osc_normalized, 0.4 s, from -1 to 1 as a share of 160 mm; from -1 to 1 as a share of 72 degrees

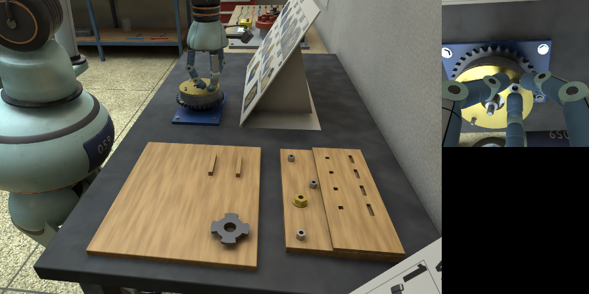R 328 92 948, -1 0 -100, -54 -84 1, 14, tips 0 -15 146, 13 7 147, -14 7 147. Base. Camera 443 -610 1246, -11 82 -57, 99 11 -3

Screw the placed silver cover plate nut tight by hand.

[0.000, 0.000, 0.000, 0.005, 0.000, 0.698, 0.74, 0.000, -0.006, 0.000, 0.008, 0.003, 0.000, -0.005, 0.007, 0.000, 0.000, 0.000, 0.000]
